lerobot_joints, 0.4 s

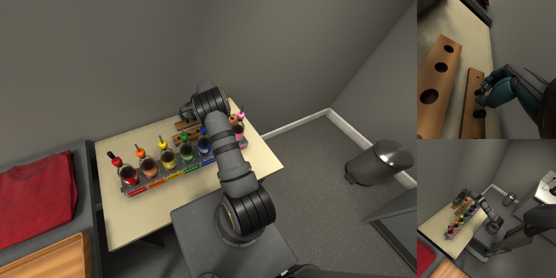R joints 2 61 -20 70 67 59 -113, 588 -30 39, 0 1 -100, 50 87 0, 22, tips 13 21 104, 18 56 105, 3 55 106. Torso joints 532. Base. Camera 5 128 733, 51 -24 -83, -43 -90 0
{"j1.pos": 2.3, "j2.pos": 61.4, "j3.pos": -20.5, "j4.pos": 70.0, "j5.pos": 67.4, "j6.pos": 59.5, "j7.pos": -112.7, "grip.pos": 28, "thumb_x.pos": 12.7, "thumb_y.pos": 20.8, "thumb_z.pos": 104.4, "index_x.pos": 18.0, "index_y.pos": 56.0, "index_z.pos": 105.4, "middle_x.pos": 3.2, "middle_y.pos": 55.3, "middle_z.pos": 105.7, "t1.pos": 532.5, "forward.pos": 0.0, "left.pos": 0.0, "turn_left.pos": 0.0}

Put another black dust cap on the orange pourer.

{"j1.pos": 1.3, "j2.pos": 62.5, "j3.pos": -22.2, "j4.pos": 69.7, "j5.pos": 69.4, "j6.pos": 60.0, "j7.pos": -113.5, "grip.pos": 9, "thumb_x.pos": 12.7, "thumb_y.pos": 27.1, "thumb_z.pos": 104.4, "index_x.pos": 18.0, "index_y.pos": 46.8, "index_z.pos": 105.5, "middle_x.pos": 3.2, "middle_y.pos": 45.6, "middle_z.pos": 105.7, "t1.pos": 532.3, "forward.pos": -0.1, "left.pos": 0.1, "turn_left.pos": 0.0}
